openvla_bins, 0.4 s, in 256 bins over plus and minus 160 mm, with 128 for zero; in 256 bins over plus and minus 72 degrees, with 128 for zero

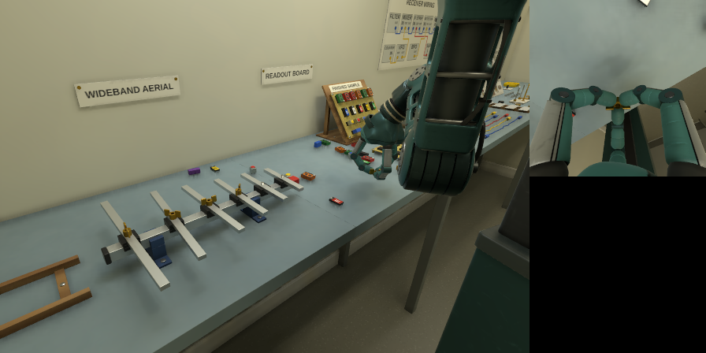R 280 -2 748, 0 90 44, 86 22 -45, 8, tips 0 -11 135, 10 6 136, -13 7 137. Base. Camera 368, 0 -90 -44

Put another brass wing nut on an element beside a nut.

68 119 104 128 107 117 0 128 128 129 127 128 128 128 128 128 128 128 128
